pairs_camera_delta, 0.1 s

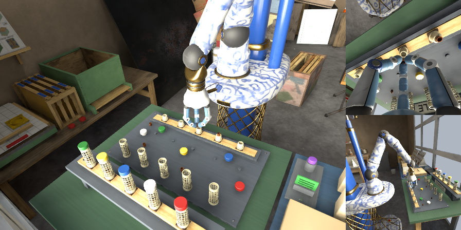R 88 28 792, 9 79 61, -6 61 -79, 7, tips 0 -12 146, 10 6 146, -10 5 146. Base. Camera 566, -9 -79 -60

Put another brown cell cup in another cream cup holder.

position x=+5 y=+3 z=+5 grip=-7 thumb thumb_x=+0 thumb_y=+5 thumb_z=-2 index index_x=-6 index_y=-4 index_z=-4 middle middle_x=+6 middle_y=-4 middle_z=-4 | base forward=+0 left=+0 turn_left=+0.0
